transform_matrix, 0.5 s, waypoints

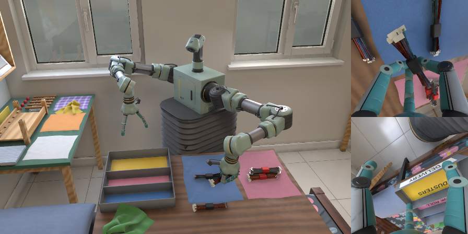R 450 -41 164, 0 0 -100, 0 100 0, 142, tips 0 -82 147, 71 41 147, -71 41 147. L 259 520 75, -11 -24 -96, -14 -96 26, 11, tips 0 27 147, 6 -5 146, -5 -4 146. Base. Camera 1046 1284 973, -49 -73 -47, -82 57 -2
right matrix: -1.000 0.000 -0.002 0.450 0.000 1.000 -0.002 -0.041 0.002 -0.002 -1.000 0.164; gripper: 0.142; thumb: 0.000 -0.082 0.147; index: 0.071 0.041 0.147; middle: -0.071 0.041 0.147
left matrix: 0.984 -0.138 -0.111 0.259 -0.161 -0.957 -0.243 0.520 -0.072 0.257 -0.964 0.075; gripper: 0.011; thumb: 0.000 0.027 0.147; index: 0.006 -0.005 0.146; middle: -0.005 -0.004 0.146
base: 0.000 0.000 0.000

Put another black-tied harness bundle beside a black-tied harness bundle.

right matrix: -1.000 0.000 -0.001 0.450 0.000 1.000 -0.001 -0.041 0.001 -0.001 -1.000 0.164
left matrix: 0.873 -0.454 -0.180 0.280 -0.488 -0.811 -0.323 0.451 0.001 0.370 -0.929 0.053; gripper: 0.000; thumb: 0.000 0.012 0.140; index: -0.009 0.005 0.135; middle: 0.009 0.006 0.135
